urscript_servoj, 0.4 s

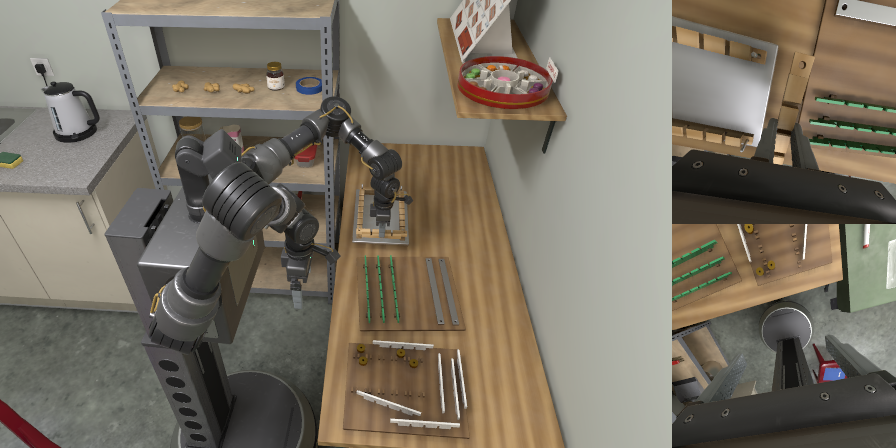R joints 154 2 -115 134 -29 32 -134, 289 -40 331, 0 0 -100, 0 -100 0, 110. L joints 107 57 -126 104 -67 4 -43, 475 445 99, 0 0 -100, 4 -100 0, 20. Torso joints 740. Base. Camera 482 -855 1268, -10 75 -66, 99 12 -1
servoj([2.6915, 0.0325, -2.0111, 2.3447, -0.4997, 0.5626, -2.3388]) # right
rq_move(0) # right
servoj([1.8711, 0.9949, -2.2068, 1.8091, -1.1613, 0.0694, -0.7491]) # left
rq_move(210) # left
set_torso([0.740])
set_base([0.000, 0.000, 0.0000])

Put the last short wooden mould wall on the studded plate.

servoj([2.6887, 0.0302, -2.0122, 2.3469, -0.4998, 0.5563, -2.3380]) # right
servoj([1.8293, 1.0596, -2.1834, 1.7174, -1.1695, 0.0701, -0.8927]) # left
rq_move(255) # left
set_torso([0.742])
set_base([0.000, 0.000, -0.0003])
